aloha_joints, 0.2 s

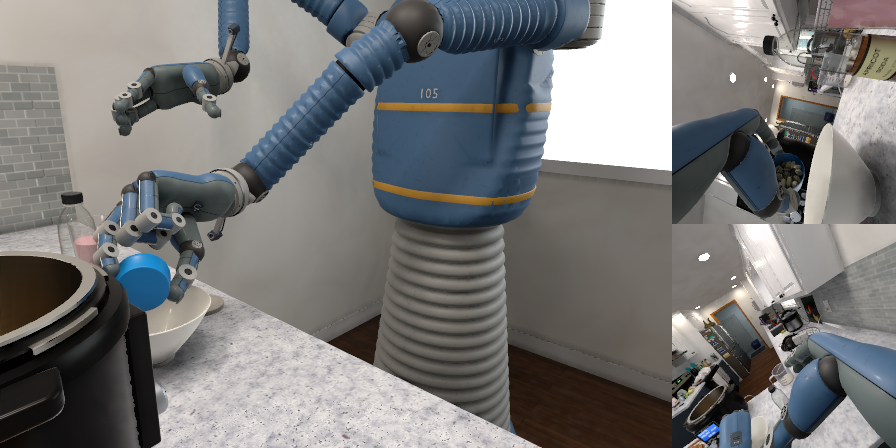R joints 141 38 4 127 -25 45 45, 718 -278 1274, 51 73 -46, 82 -57 2, 154, tips 26 -17 196, 37 167 199, 7 168 200, -22 168 194. L joints 88 -16 30 52 33 73 -87, 952 48 1059, 58 64 -50, -79 29 -54, 44, tips 26 -25 198, 26 -118 200, 11 -72 101, -19 -69 90. Torso joints 475. Camera 1221 673 1306, -70 -66 -27, -68 73 0
[1.529, -0.271, 0.516, 0.908, 0.573, 1.268, -1.510, 0.29, 0.026, -0.025, 0.198, 0.026, -0.118, 0.200, 0.011, -0.072, 0.101, -0.019, -0.069, 0.090, 2.466, 0.664, 0.077, 2.220, -0.435, 0.788, 0.781, 1.00, 0.026, -0.017, 0.196, 0.037, 0.167, 0.199, 0.007, 0.168, 0.200, -0.022, 0.168, 0.194, 0.475]

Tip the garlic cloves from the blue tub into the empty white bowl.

[1.501, -0.275, 0.482, 0.916, 0.460, 1.269, -1.617, 0.19, 0.027, -0.038, 0.197, 0.028, -0.105, 0.198, 0.011, -0.072, 0.101, -0.019, -0.069, 0.090, 2.467, 0.664, 0.077, 2.220, -0.435, 0.787, 0.782, 1.00, 0.026, -0.017, 0.196, 0.037, 0.167, 0.199, 0.007, 0.168, 0.200, -0.022, 0.168, 0.194, 0.474]
